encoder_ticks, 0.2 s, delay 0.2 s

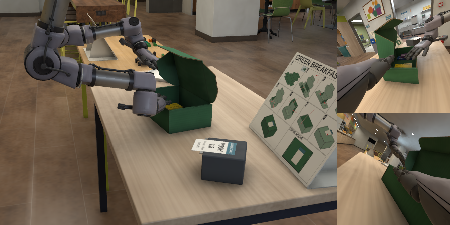R joints -25 -5 103 63 -60 -81, 275 -48 817, 14 45 -88, 53 71 45, 30, tips 56 104 74, 30 144 96, 5 154 102, -20 145 98, -44 120 89. L joints -9 14 108 61 -82 -43, 346 178 891, -22 -33 -92, -59 79 -14, 29, tips 56 -104 74, 30 -143 98, 5 -154 102, -20 -145 97, -44 -122 85. Torso joints 591. Base. Camera -159 -1308 1345, 35 87 -35, 93 -37 1
1759,1987,3221,2760,1366,1125,30,56,104,74,30,144,96,5,154,102,-20,145,98,-44,120,89,1945,2208,3277,2740,1114,1564,29,56,-104,74,30,-143,98,5,-154,102,-20,-145,97,-44,-122,85,591,0,0,2048

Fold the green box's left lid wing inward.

1774,1999,3182,2789,1358,1131,28,56,104,74,30,140,100,5,153,103,-20,144,98,-44,122,85,1929,2118,3350,2640,1030,1647,30,56,-104,74,30,-144,96,5,-154,101,-20,-145,97,-44,-122,85,590,0,0,2048
